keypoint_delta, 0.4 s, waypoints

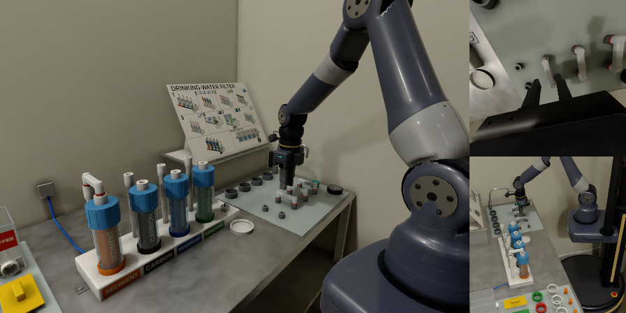R 172 339 766, -1 100 0, 67 1 74, 32. Base. Camera 418, 0 31 95, 100 -1 0

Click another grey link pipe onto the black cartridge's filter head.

R501543502501501501501501501 B500500500
